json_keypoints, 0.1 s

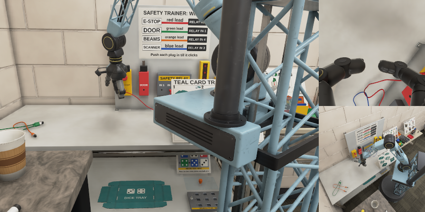R 689 96 168, 18 -13 -97, 96 -18 21, 22, tips 0 -24 158, 30 124 157, 0 21 160, -30 125 157. Camera -358 591 474, 77 -56 -30, -58 -81 1
{"arm": {"points": [666.9, 111.9, 285.2, 668.8, 100.1, 164.0, 709.0, 92.5, 172.6], "thumb": [0.0, -23.8, 157.7], "index": [30.3, 124.3, 156.9], "middle": [0.0, 21.4, 159.8], "ring": [-30.3, 124.9, 156.6]}}

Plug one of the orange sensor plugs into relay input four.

{"arm": {"points": [684.0, 166.6, 281.3, 682.7, 155.0, 160.0, 721.6, 141.8, 168.1], "thumb": [0.0, -23.4, 157.6], "index": [30.3, 124.6, 156.6], "middle": [0.0, 21.0, 159.7], "ring": [-30.3, 124.9, 156.5]}}
